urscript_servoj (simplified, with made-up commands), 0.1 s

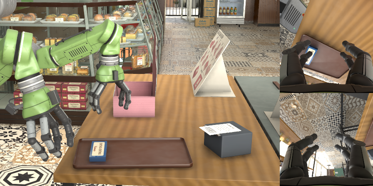R joints 7 -27 79 75 131 137 33, 508 -239 161, 35 0 -94, 0 100 0, 48, tips 18 -31 147, 18 32 146, -18 32 146, -18 -31 147. L joints 7 -25 92 47 62 -151 -79, 469 247 118, 0 1 -100, 70 72 0, 84, tips 19 50 147, 18 -50 147, -18 -50 147, -18 51 147. Torso joints 680. Base. Camera 964 -1129 571, -26 93 -27, 96 27 0
right: servoj([0.1236, -0.4748, 1.3829, 1.3125, 2.2920, 2.3829, 0.5759])
right: rq_move(159)
right: set_thumb([0.018, -0.031, 0.147])
right: set_index([0.018, 0.032, 0.146])
right: set_middle([-0.018, 0.032, 0.146])
right: set_ring([-0.018, -0.031, 0.147])
left: servoj([0.1199, -0.4385, 1.5978, 0.8259, 1.0774, -2.6282, -1.3797])
left: rq_move(86)
left: set_thumb([0.019, 0.050, 0.147])
left: set_index([0.018, -0.050, 0.147])
left: set_middle([-0.018, -0.050, 0.147])
left: set_ring([-0.018, 0.051, 0.147])
set_torso([0.680])
set_base([0.000, 0.000, 0.0000])

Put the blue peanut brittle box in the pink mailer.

right: servoj([0.1242, -0.4745, 1.3826, 1.3127, 2.2932, 2.3828, 0.5757])
right: set_thumb([0.018, -0.031, 0.146])
right: set_middle([-0.018, 0.031, 0.146])
right: set_ring([-0.018, -0.031, 0.146])
left: servoj([-0.0284, -0.4312, 1.5790, 0.8303, 1.0745, -2.6136, -1.4232])
left: set_thumb([0.019, 0.051, 0.147])
left: set_index([0.018, -0.049, 0.147])
left: set_middle([-0.018, -0.049, 0.147])
left: set_ring([-0.018, 0.050, 0.147])
set_base([0.000, 0.000, -0.0002])
